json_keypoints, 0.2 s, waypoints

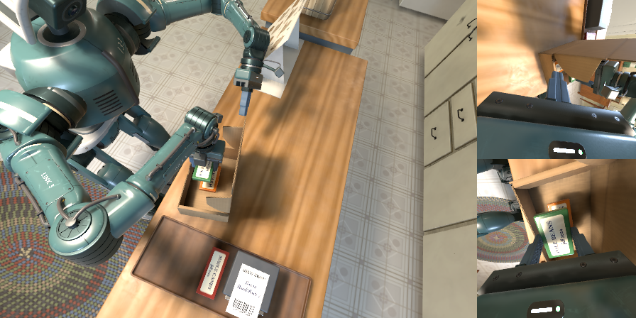R 401 -82 104, 1 -1 -100, 99 14 0, 55. L 458 103 168, 10 -70 -71, -28 -70 66, 0. Base. Camera 543 -373 762, -7 46 -88, 95 31 9
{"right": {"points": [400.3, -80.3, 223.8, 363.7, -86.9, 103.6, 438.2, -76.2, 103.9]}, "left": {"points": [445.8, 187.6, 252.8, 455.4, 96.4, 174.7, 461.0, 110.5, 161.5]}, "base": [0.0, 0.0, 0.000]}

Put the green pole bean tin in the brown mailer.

{"right": {"points": [417.1, -81.3, 165.7, 382.5, -87.0, 45.7, 452.3, -77.9, 45.8]}, "left": {"points": [444.5, 188.7, 251.9, 454.7, 97.1, 174.4, 460.3, 111.1, 161.2]}, "base": [0.0, 0.1, 0.000]}
